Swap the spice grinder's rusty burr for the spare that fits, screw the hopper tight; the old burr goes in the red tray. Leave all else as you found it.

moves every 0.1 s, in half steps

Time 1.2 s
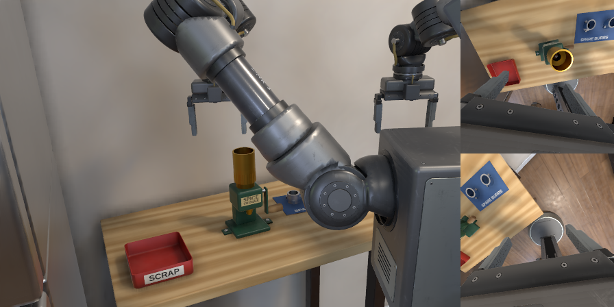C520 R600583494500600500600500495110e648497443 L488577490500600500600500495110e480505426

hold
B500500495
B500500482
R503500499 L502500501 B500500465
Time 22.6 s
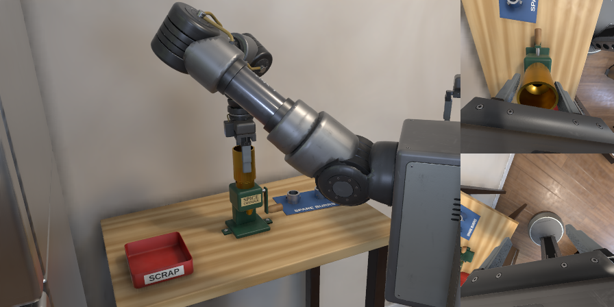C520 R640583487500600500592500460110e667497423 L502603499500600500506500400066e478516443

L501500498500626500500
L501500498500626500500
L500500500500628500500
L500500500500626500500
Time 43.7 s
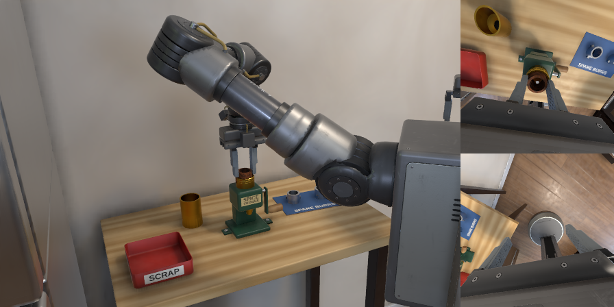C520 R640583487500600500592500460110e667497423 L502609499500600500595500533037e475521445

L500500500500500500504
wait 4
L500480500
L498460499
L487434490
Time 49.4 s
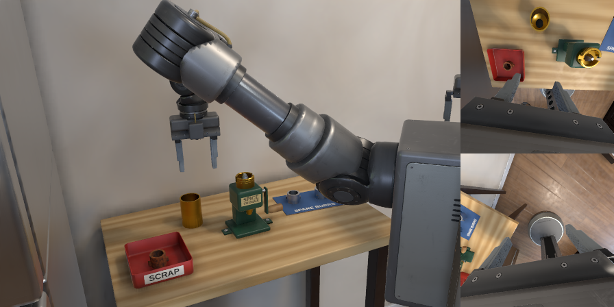C520 R640583487500600500592500460110e667497423 L477594480499600500598501517066e477514418

L599492568501508498500
L598498570499506497500
L598504570499506497500
L599508568501506498500
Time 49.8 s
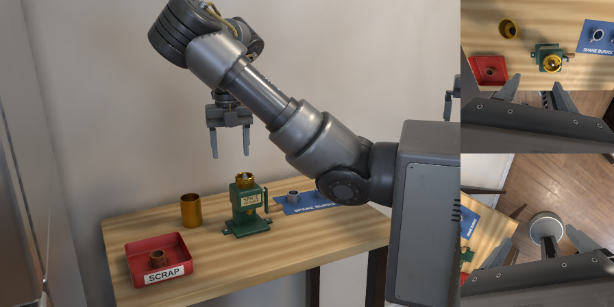C520 R640583487500600500592500460110e667497423 L496593493499600499599501513066e480511434

L601512569501508498500
L599514568501508498500
L598518570501506498500e535506596
L598520570501506498500e542508596
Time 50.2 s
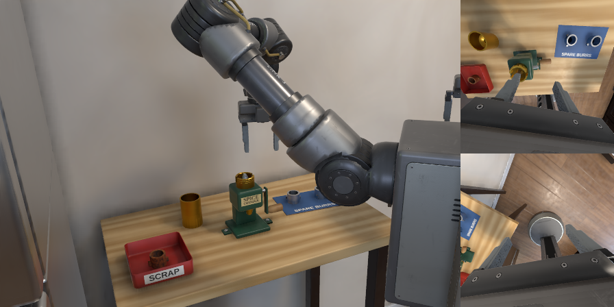C520 R640583487500600500592500460110e667497423 L516595507499600499600501508066e488510453

L596526569501506498500e546514597
L595530568501508498500e550520594
L596534566501508498500e550530594
L594540565501508498500e554536595
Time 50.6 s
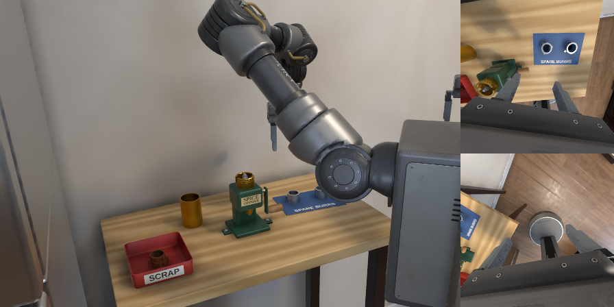C520 R640583487500600500592500460110e667497423 L536601521499600499600501502066e499514473

L588550563503508499500e556542588
L583562560503508499500e555550586
L575574553501508498500e549560580
L565586547501508498500e546566573
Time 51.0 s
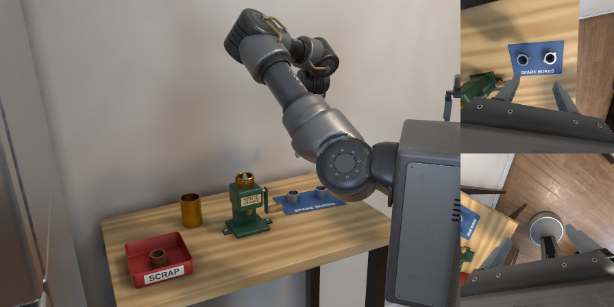C520 R640583487500600500592500460110e667497423 L553613533499600499600501496066e511523491

L548598537501508498500
L532602524501506498500
L516586512503504499500
L504560505503502499500
